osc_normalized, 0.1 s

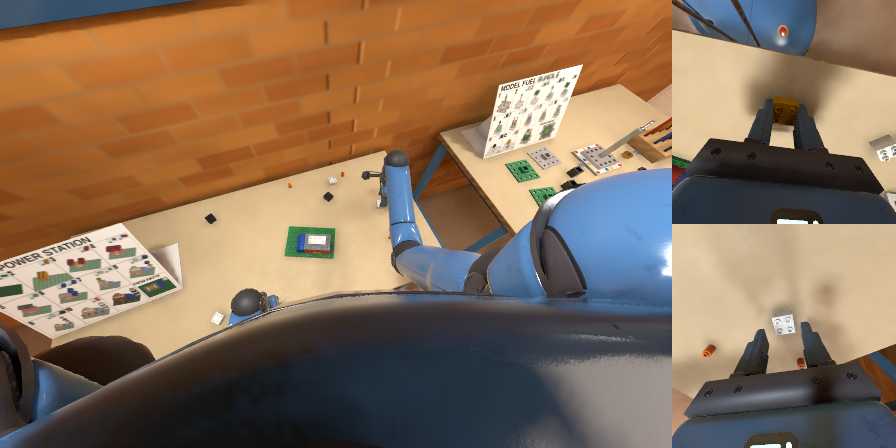R 531 -309 797, 0 0 -100, 97 -23 0, 47. L 202 189 759, 0 -1 -100, -12 99 0, 30. Base. Camera 90 -13 1582, 42 -9 -90, -22 -98 0

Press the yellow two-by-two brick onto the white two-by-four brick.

[0.000, 0.000, 0.000, 0.000, 0.000, 0.000, 0.01, 0.004, -0.004, 0.049, 0.000, 0.000, 0.000, 1.00, 0.000, 0.000, 0.000]
